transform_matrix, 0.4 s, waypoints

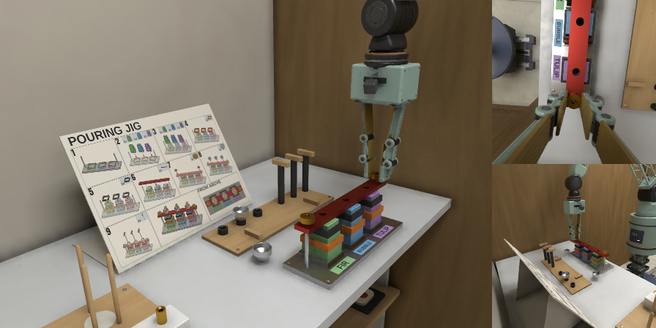R 703 -130 137, 0 0 -100, 100 -6 0, 25. Camera 323 697 456, 66 -68 -32, -72 -69 -3
matrix: 0.064 0.998 0.000 0.703 0.998 -0.064 -0.004 -0.130 -0.004 0.000 -1.000 0.137; gripper: 0.025

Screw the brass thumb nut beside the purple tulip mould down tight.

matrix: 0.657 0.754 -0.003 0.703 0.754 -0.657 -0.004 -0.129 -0.005 0.000 -1.000 0.137; gripper: 0.015
